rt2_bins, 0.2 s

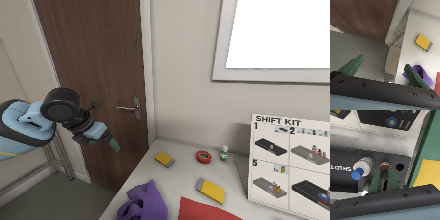R 458 -506 103, 1 -1 -100, 36 -93 1, 20. L 493 370 150, 42 1 -91, 1 -100 0, 110. Base. Head 19 20. Camera 234 30 423, 89 31 -34, 33 -95 0

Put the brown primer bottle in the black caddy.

0 128 128 121 128 128 128 255 128 128 128 128 128 128 0 128 128 128 128 128
